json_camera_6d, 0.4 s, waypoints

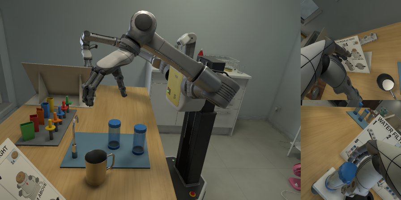R -482 -245 1565, -10 92 38, 37 39 -84, 63, tips 12 11 134, 26 90 136, 6 90 136, -11 44 71. L -135 -13 605, -10 92 39, 75 -18 64, 104, tips 9 10 133, 25 -112 135, 6 -113 135, -11 -113 131. Base. Camera 601, 10 -92 -39
{"right": {"position": [-0.482, -0.245, 1.565], "rotation": [0.925, -0.055, 0.375, 0.366, 0.393, -0.844], "gripper": 0.063, "thumb": [0.012, 0.011, 0.134], "index": [0.026, 0.090, 0.136], "middle": [0.006, 0.090, 0.136], "ring": [-0.011, 0.044, 0.071]}, "left": {"position": [-0.135, -0.013, 0.605], "rotation": [-0.653, -0.356, 0.669, 0.751, -0.183, 0.635], "gripper": 0.104, "thumb": [0.009, 0.010, 0.133], "index": [0.025, -0.112, 0.135], "middle": [0.006, -0.113, 0.135], "ring": [-0.011, -0.113, 0.131]}, "base": [0.000, 0.000, 0.000]}

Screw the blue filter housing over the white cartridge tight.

{"right": {"position": [-0.482, -0.246, 1.564], "rotation": [0.937, -0.044, 0.347, 0.335, 0.396, -0.855], "gripper": 0.049, "thumb": [0.013, 0.016, 0.134], "index": [0.026, 0.082, 0.136], "middle": [0.006, 0.082, 0.136], "ring": [-0.011, 0.044, 0.070]}, "left": {"position": [-0.134, -0.013, 0.605], "rotation": [-0.653, -0.356, 0.669, 0.751, -0.182, 0.635], "gripper": 0.104, "thumb": [0.009, 0.010, 0.133], "index": [0.025, -0.112, 0.135], "middle": [0.006, -0.113, 0.135], "ring": [-0.011, -0.113, 0.131]}, "base": [0.000, 0.000, 0.000]}
